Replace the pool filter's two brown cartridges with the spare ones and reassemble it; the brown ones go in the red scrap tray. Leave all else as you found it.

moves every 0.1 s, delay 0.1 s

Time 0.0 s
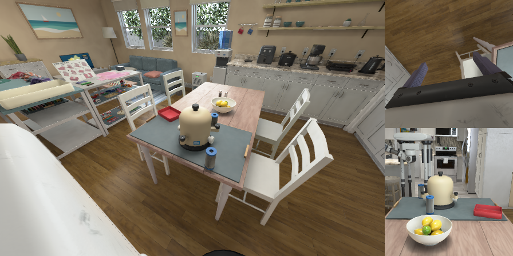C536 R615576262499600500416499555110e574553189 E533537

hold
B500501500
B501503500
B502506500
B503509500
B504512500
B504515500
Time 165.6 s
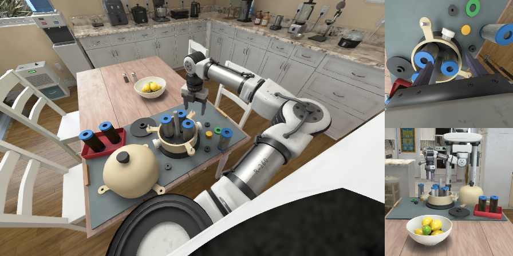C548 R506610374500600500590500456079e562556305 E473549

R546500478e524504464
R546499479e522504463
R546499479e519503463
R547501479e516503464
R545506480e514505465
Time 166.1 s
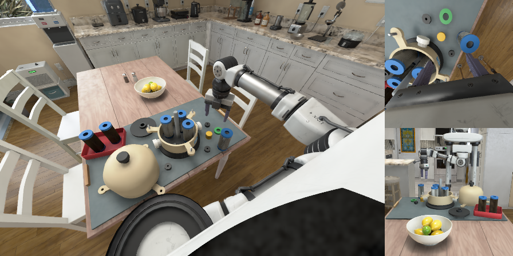C548 R531610362499600500590501456079e575558285 E473549

R535520484e511511474
R523534489e509519483
R511536495e506518491
R504529499e503513497
R500516500
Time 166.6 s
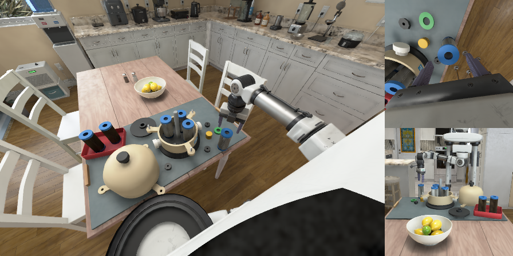C548 R545623356499600500590501456079e580565273 E473549

hold
hold
hold
R500508501
R500516501
R499519501
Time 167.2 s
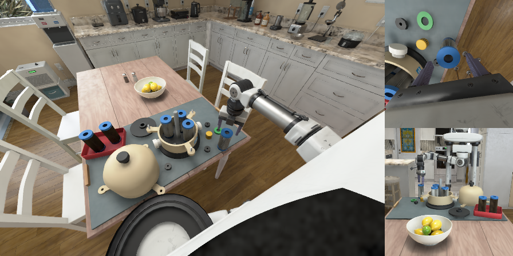C548 R545627356500600500590500456079e581567273 E473549

R499518501
R499511500
R500504500
hold
R500500500500500500473
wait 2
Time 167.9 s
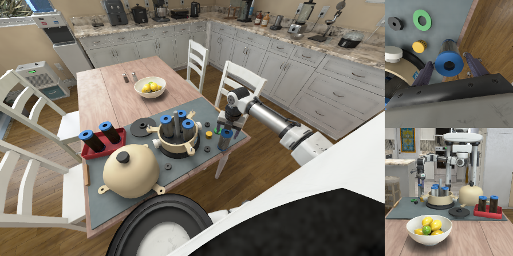C548 R545634357500600500590500456079e581571274 E473549

hold
hold
hold
R500497500
R500487500
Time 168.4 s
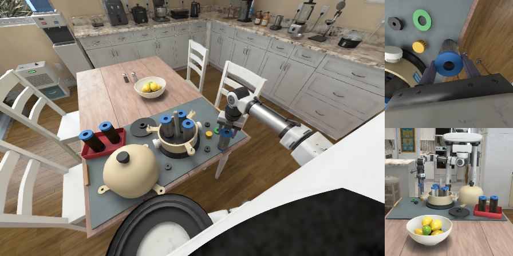C548 R545634357500600500590500456059e581571274 E473549

R500474500500500500490e498483500
R500461500e497477500
R500450500e496475500
R497447499e495474500
R492448499e493475504
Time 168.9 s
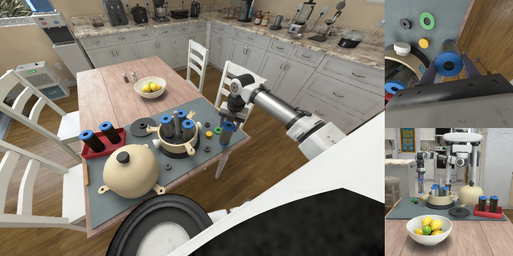C548 R545618357499600500590500456059e580563273 E473549

R479455499e492478508
R466463499e490478512
R457471499e488479516
R453476498e487482519
R451478498e486483520
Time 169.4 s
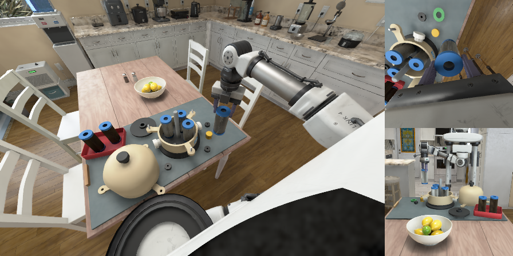C548 R531596356500600500590500456059e575550278 E473549

R451478498e484482521
R451478498e484490526
R452478498e484497529
R452478498e481496530
R452477498e478499533
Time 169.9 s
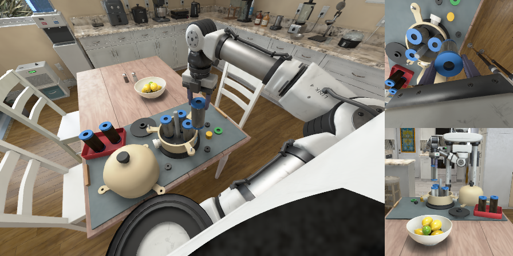C548 R505584355500600500590500456059e567544291 E473549

R451478498
R453484498
R462505498
R473528499e491506514
R487544500e501514508
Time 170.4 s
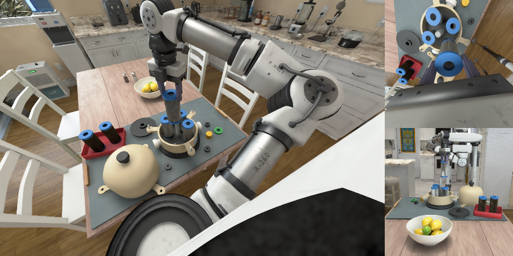C548 R480576353500600500590499456059e554541307 E473549

R496550500e507520505
R500552500e509524504
R501551500e507523504
R501548500e506521504
R500543500e504519504
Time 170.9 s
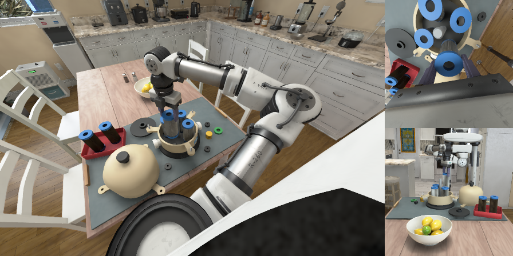C548 R477603353500600500590500456059e556551310 E473549

R500537500e504517503
R500529500e502514503
R500516500
hold
hold
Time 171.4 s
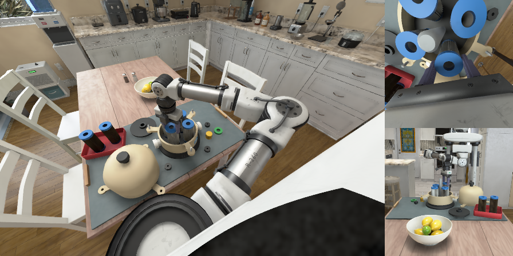C548 R477621353500600499590500456059e557560312 E473549

hold
hold
R500505500
R500511500
R500513500
R500511500
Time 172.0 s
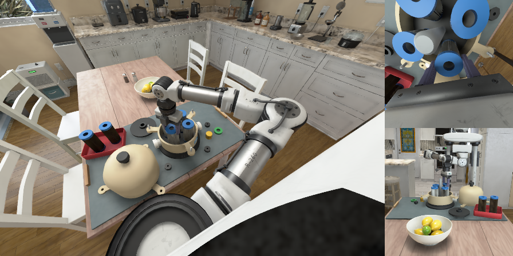C548 R477624353500600500590500456059e557561312 E473549

R500510500
R500511500
hold
R500511500500500500500
hold
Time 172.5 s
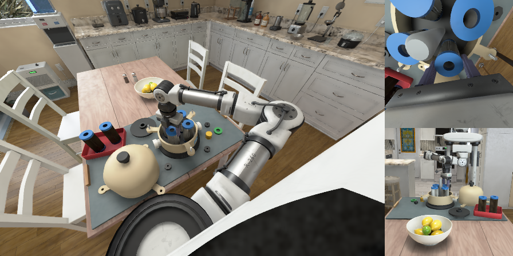C548 R477626354500600500590500456059e557563313 E473549

hold
R499504500e499498500
R500499501500500500520e499494499
R500498500e500497499
R500498500
hold
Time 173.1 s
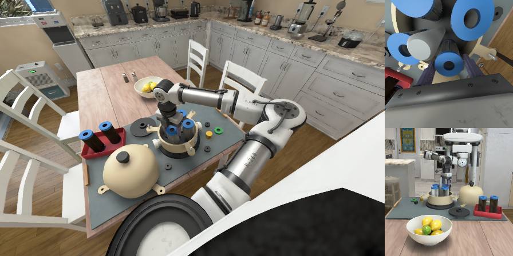C548 R477626353500600500590500456073e557562312 E473549

hold
hold
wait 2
R500487500
R498473501500501500500
R489468508500506500500e488482506
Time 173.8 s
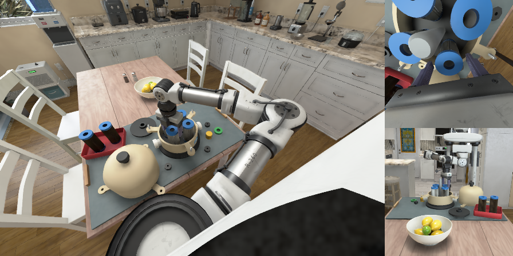C548 R477624353500600500590500456079e558561312 E473549

R478472515500511500483e477481515
R469487521500515500500e470489523
R464502524500518500500e467497526
R463509525500519500500e464501526
R463510525501519501500e465502523
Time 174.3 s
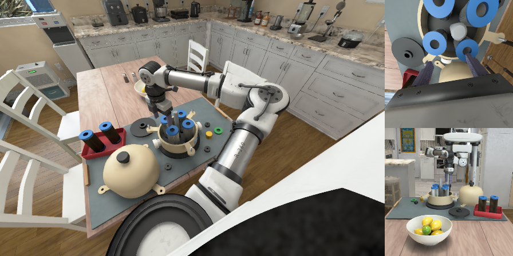C548 R464614362500600500578500437076e545555321 E473549

R464510525501519501500e464502521
R464511524500519500500
R464511524500519500500
R464511525501519501500
R464512525501519501500e460507514
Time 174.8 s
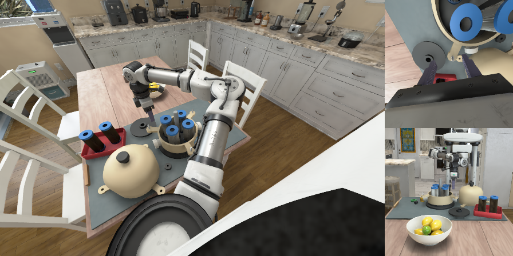C548 R445619375500600499550499414062e524557333 E473549

R464514525501519500500
R465521524500518500500
R468532522500517500500
R476543516501512501500e470524507
R486549510501507500500e480523504
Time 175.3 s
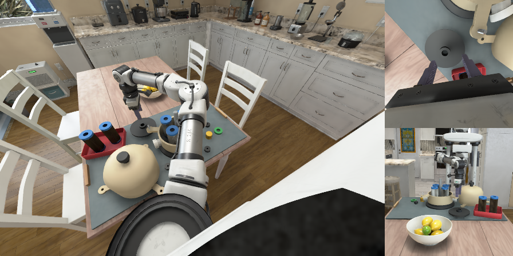C548 R426630388500600499518499402062e501565339 E473549

R494544505501504500500
R498534502
R501519501
R501507500
hold
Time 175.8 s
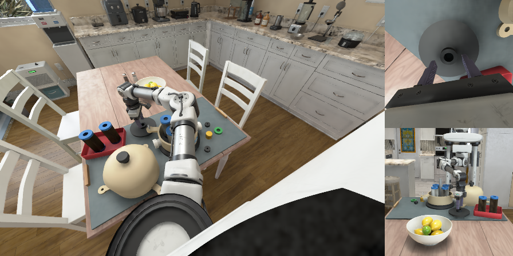C548 R422650391500600500510500401062e495575340 E473549

hold
R501505500
R501509500
R501511500
R501510500
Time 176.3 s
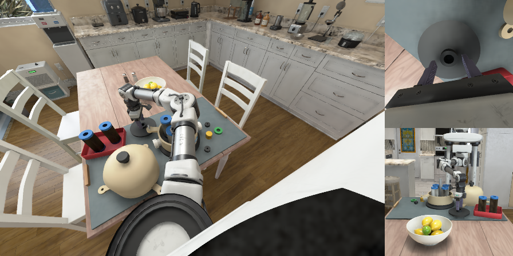C548 R422652391500600500511500401062e495576341 E473549

R501507500
hold
R500500500
R499500500500500500473
hold
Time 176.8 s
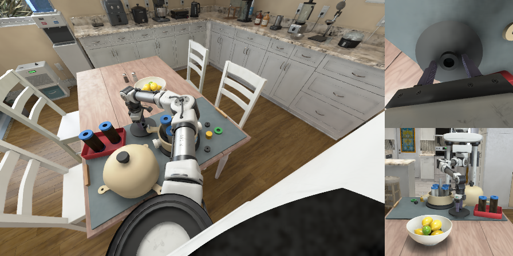C548 R422655391500600500511500401062e496578341 E473549

R500500500
hold
hold
hold
R500497500
R500487500
